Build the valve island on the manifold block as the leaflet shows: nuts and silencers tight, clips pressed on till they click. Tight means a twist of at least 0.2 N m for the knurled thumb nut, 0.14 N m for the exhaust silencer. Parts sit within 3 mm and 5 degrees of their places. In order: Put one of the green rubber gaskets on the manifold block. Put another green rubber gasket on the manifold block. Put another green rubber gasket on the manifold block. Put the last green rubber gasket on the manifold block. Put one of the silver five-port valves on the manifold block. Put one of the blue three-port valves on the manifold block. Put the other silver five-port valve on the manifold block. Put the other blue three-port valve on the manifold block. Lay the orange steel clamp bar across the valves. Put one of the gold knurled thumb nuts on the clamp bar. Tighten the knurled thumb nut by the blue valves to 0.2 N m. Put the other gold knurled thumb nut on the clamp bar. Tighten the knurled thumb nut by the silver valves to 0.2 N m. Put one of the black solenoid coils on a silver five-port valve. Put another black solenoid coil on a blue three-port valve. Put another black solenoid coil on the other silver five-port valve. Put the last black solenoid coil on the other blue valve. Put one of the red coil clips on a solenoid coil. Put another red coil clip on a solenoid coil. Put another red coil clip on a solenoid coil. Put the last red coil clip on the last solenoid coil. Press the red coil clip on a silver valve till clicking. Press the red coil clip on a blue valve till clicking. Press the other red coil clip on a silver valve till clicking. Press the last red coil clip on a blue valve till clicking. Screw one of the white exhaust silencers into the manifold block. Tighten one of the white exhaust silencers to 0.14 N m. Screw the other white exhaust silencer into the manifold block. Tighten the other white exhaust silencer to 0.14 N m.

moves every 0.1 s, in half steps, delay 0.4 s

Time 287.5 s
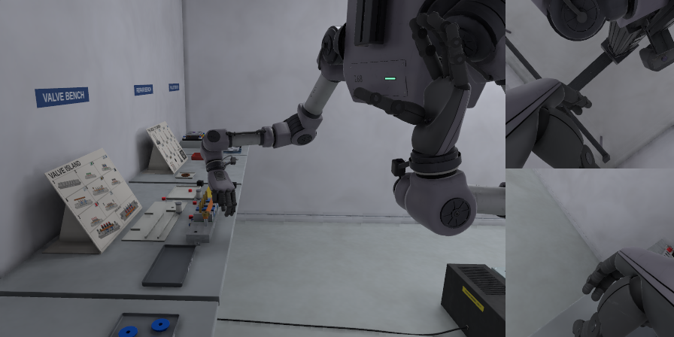C514 R479608536500600499547499412035t515522624i523572625m505572626r489540566l473538559e542542562 L546493375422438496438578497096t515512623i526395624m505394625r484394622l460398603e643546399

hold
hold
B500496500
B498489500
B496479500
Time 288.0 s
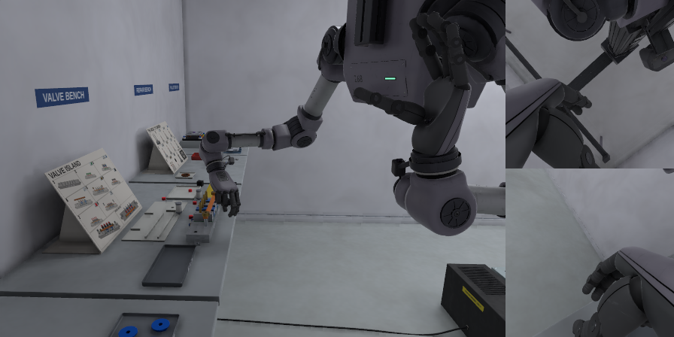C514 R480608536500600500555499417035t515522624i523572625m505572626r489540566l473538559e542543560 L546493375422438496438578497096t515512623i526395624m505394625r484394622l460398603e643546398

B495469500
B493459500
B491451501
B490445501
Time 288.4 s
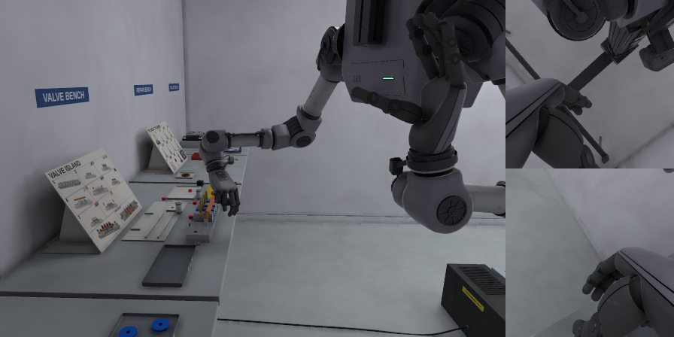C514 R480608539500600500555499417035t515522624i523572625m505572626r489540566l473538559e541544562 L546493378422438497438578497096t515512623i526395624m505394625r484394622l460398603e643546400

B490441500
B489437500
B489434500
B488434501
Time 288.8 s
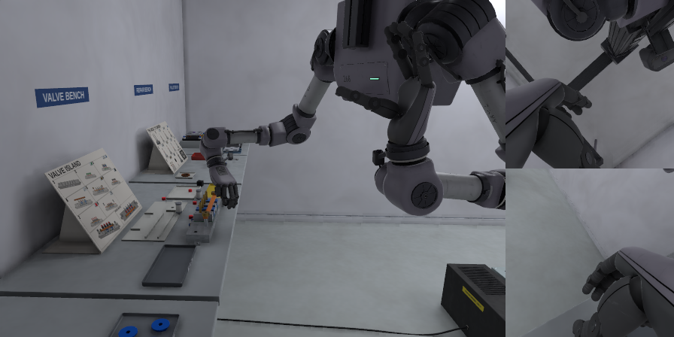C514 R478608558501600500555499417035t515522624i523572625m505572626r489540566l473538559e539544579 L544493397422438497438578497096t515512623i526395624m505394625r484394622l460398603e641546418

B489437501
B489439500
B490444500
B491449500
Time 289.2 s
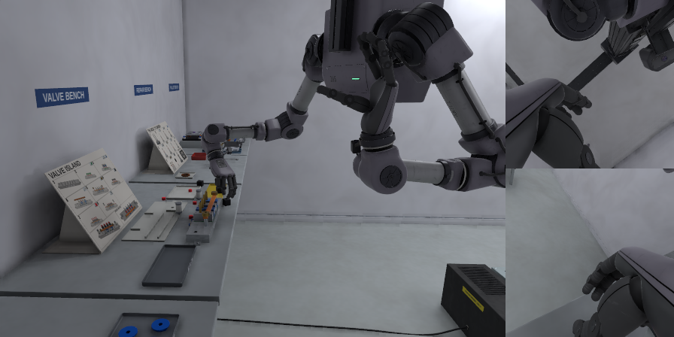C514 R475608587501600500555500417035t515522624i523572625m505572626r489540566l473538559e537544607 L541493426422438496438578497096t515512623i526395624m505394625r484394622l460398603e639546446

B493456500
B494465500
B495473501
B497483501
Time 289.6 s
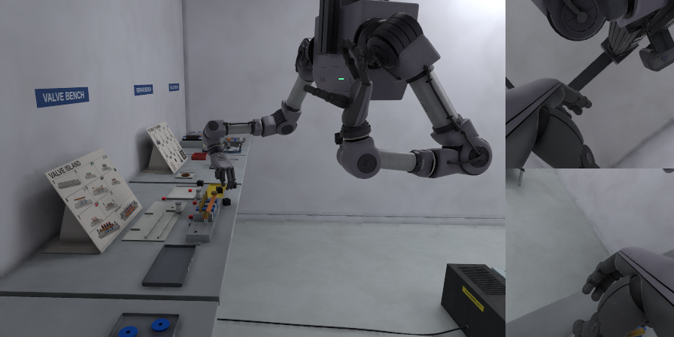C514 R473608613501600500555499417035t515522624i523572625m505572626r489540566l473538559e534543634 L539493453422438496438578497096t515512623i526395624m505394625r484394622l460398603e636546473

B499493500
hold
hold
hold
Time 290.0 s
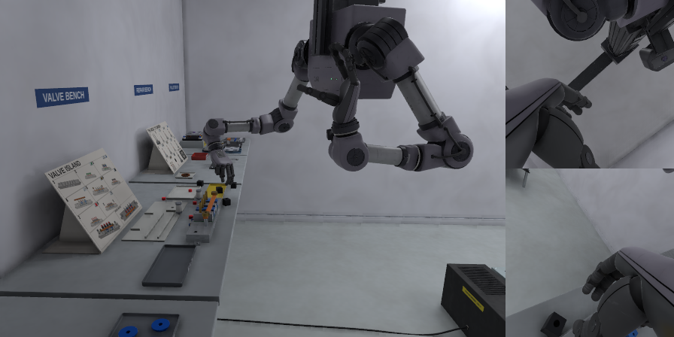C514 R471608628501600500555499417035t515522624i523572625m505572626r489540566l473538559e532543651 L538493468422438496438578497096t515512623i526395624m505394625r484394622l460398603e634546490

hold
hold
R501524502t500498500i500501500m500502500
R503550505t500497500i500503500m500503500
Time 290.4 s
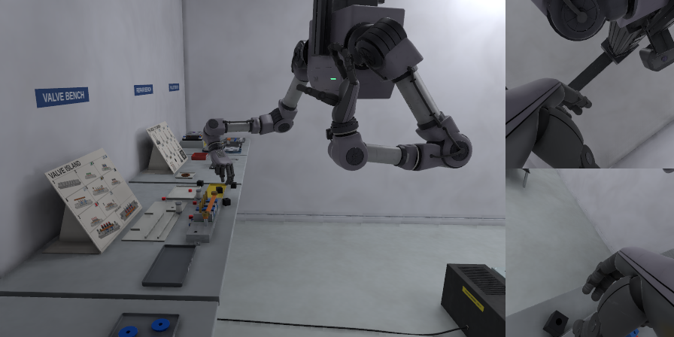C514 R471608628501600500555499417035t515522624i523572625m505572626r489540566l473538559e532543652 L537493468422438496438578496096t515512623i526395624m505394625r484394622l460398603e634546492

R504564503500502500500
R504566503
R502562504501502502500
R501552502
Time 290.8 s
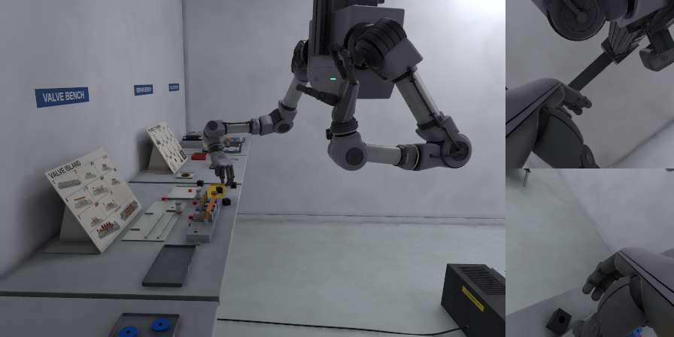C514 R471612629501600500555499417036t515521624i523572625m505573626r489540566l473538559e532544651 L537493468422438496438578496096t515512623i526395624m505394625r484394622l460398603e634546492

R500538500
R500524500
R500512500
hold
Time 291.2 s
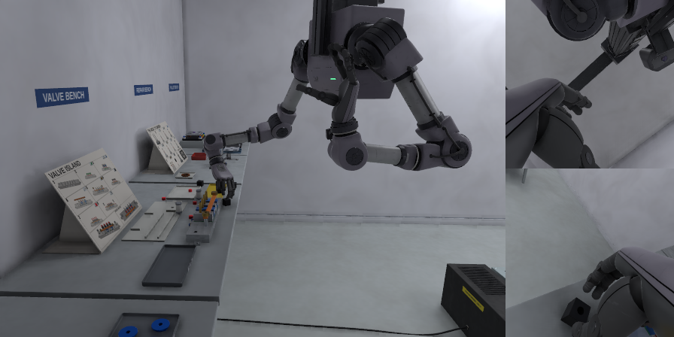C514 R472625630501600499554499416040t515519624i523575625m505575626r489540566l473538559e530549643 L537493468422438496438578496096t515512623i526395624m505394625r484394622l460398603e634546492

R500500500
hold
Rt500502500i500499500m500498500
Rt500506500i500496500m500494500
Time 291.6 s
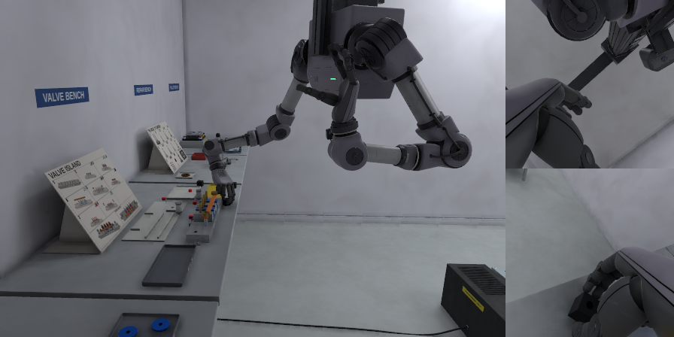C514 R471630630500600500554500416040t515519624i523575625m505575626r489540566l473538559e528550640 L537493468422438496438578496096t515512623i526395624m505394625r484394622l460398603e634546492

hold
Rt500505500i500496500m500494500
Rt500504500i500496500m500494500
Rt500504500i500496500m500494499
Rt500499500i500496500m500499499
Ri500496500
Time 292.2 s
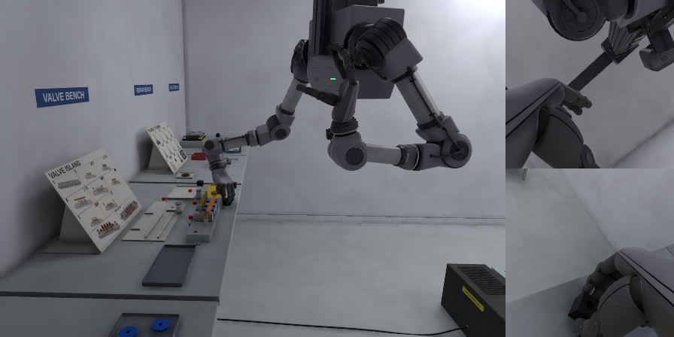C514 R472630630500600500554500416031t515525624i523571625m505569626r489540566l473538559e528550640 L537493468422438496438578496096t515512623i526395624m505394625r484394622l460398603e634546492

Ri500496500
Rt501505499i500499500m500498500
Rt501514497i500497499m500494499r500500498l500500499
Rt502522494i499493498m500491497r500500497l500500497
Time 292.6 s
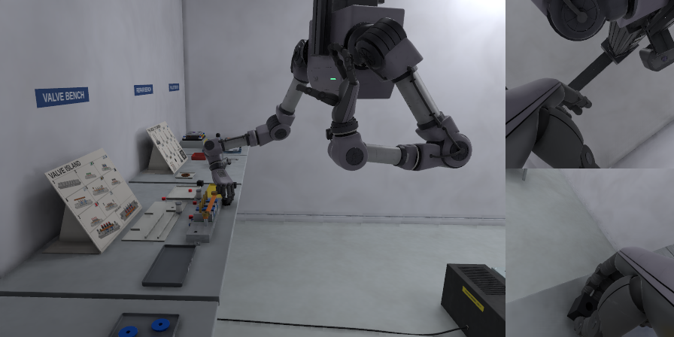C514 R472630630500600500554500416027t515525625i522567625m505566625r489540566l473538559e528550640 L537493468422438496438578496096t515512623i526395624m505394625r484394622l460398603e634546492

Rt502522494i499490497m500490496
Ri499489497m500489496r500500497
Rr500500497l500500498
Rl500500498
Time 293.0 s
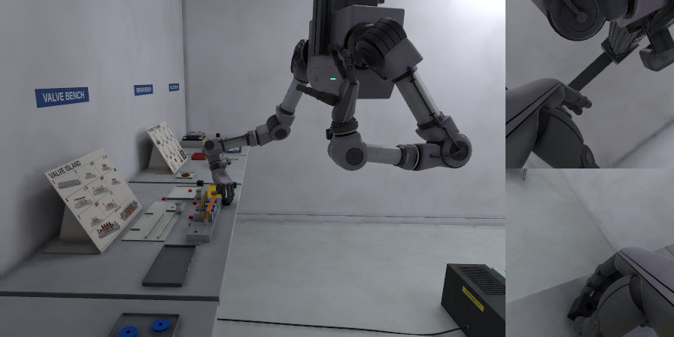C514 R472630630500600500554500416024t515527624i522566625m505565625r489540565l473538559e528550640 L537493468422438496438578496096t515512623i526395624m505394625r484394622l460398603e634546492

Rr500500497l500500498
R500498500l500501498
R500486500
R500470500r500501498l500501498
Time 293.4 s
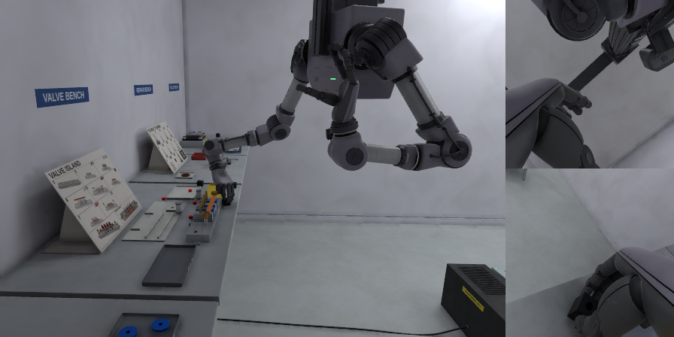C514 R472630630500600500554500416023t515528624i522566625m505565625r489540561l473538555e528550640 L537493468422438496438578496096t515512623i526395624m505394625r484394622l460398603e634546492

R499446503
R501424502
R500408500r500501499l500501499
R498404492
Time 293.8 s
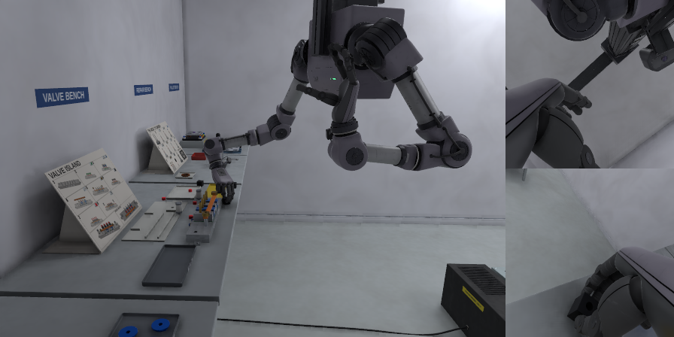C514 R472628630500600500554500416023t515528624i522566625m505565625r489540559l473539553e528550641 L537493468422438496438578496096t515512623i526395624m505394625r484394622l460398603e634546492

R490420469499508498500
R482442442499516498500
R473468419497522499500
R470492409498524501500
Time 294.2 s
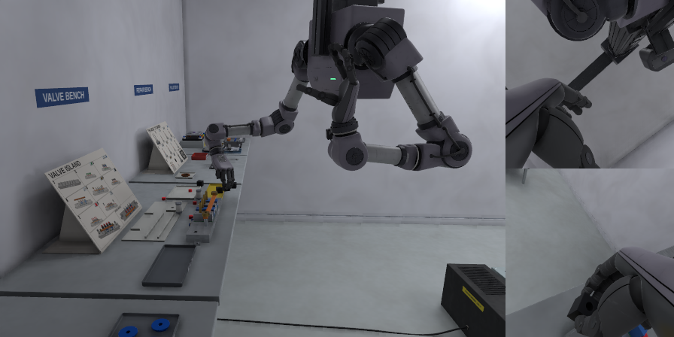C514 R472611630500600501554501416023t515528624i522566625m505565625r488542557l472539552e533545651 L537493468422438496438578496096t515512623i526395624m505394625r484394622l460398603e634546492

R469500403500526500500
R469500403500526500500
R469498403500526500500
R471500406500524500500
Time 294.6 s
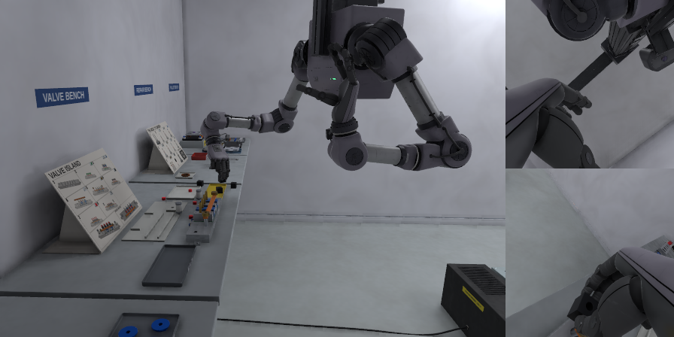C514 R467600616500600500543500410023t515528624i522566625m505565625r488542556l472540551e532544652 L537493468422438496438578496096t515512623i526395624m505394625r484394622l460398603e634546492

R469500403498526501500
R469500403498526501500
R471500406501524502500
R470500409501524502500
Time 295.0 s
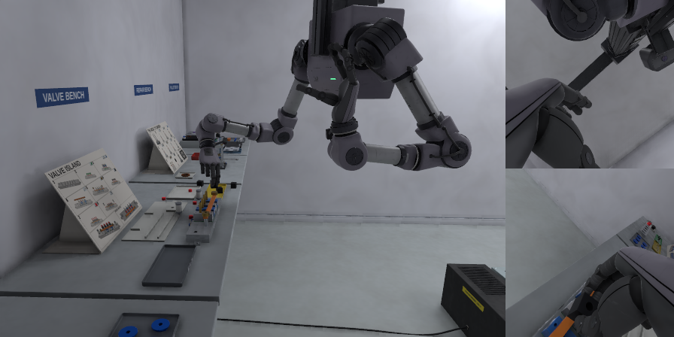C514 R461600595501600500525500403023t515528624i522566625m505565625r488542556l472540551e530554633 L537493468422438496438578497096t515512623i526395624m505394625r484394622l460398603e634546492

R478504430501518502500
R485506451501512502500
R494506476500506500500
hold
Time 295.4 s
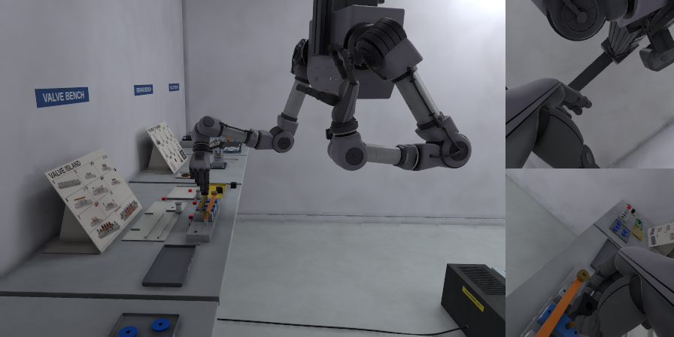C514 R454600573500600500506500400023t515528624i522566625m505565625r488542556l472540551e528559612 L537493468422438496438578496096t515512623i526395624m505394625r484394622l460398603e634546492

hold
hold
R503506501498496501500
R503512501496494502500
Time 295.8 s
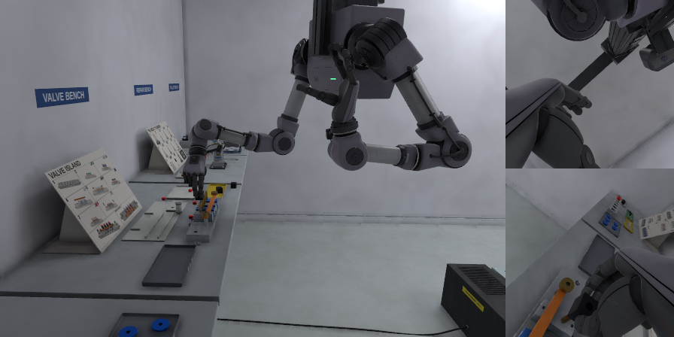C514 R452601564501600500498500400023t515528624i522566625m505565625r488542556l472540551e528559599 L537493468422438496438578496096t515512623i526395624m505394625r484394622l460398603e634546492

R501514502498494501500
R501512502
hold
hold
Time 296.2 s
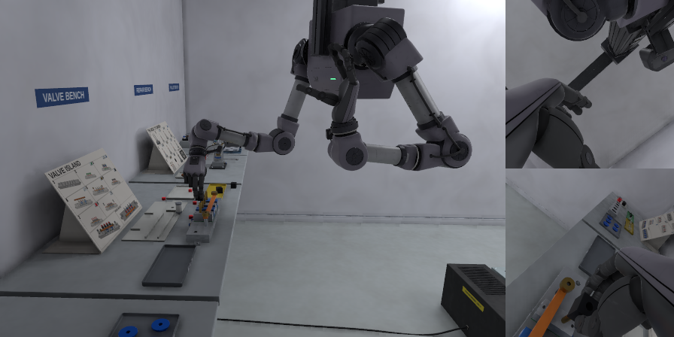C514 R452602564500600499500499400023t515528624i522566625m505565625r488542556l472540551e528559600 L537493468422438496438578496096t515512623i526395624m505394625r484394622l460398603e634546492

hold
hold
Rm500489495r500501499l500501499
R499500498
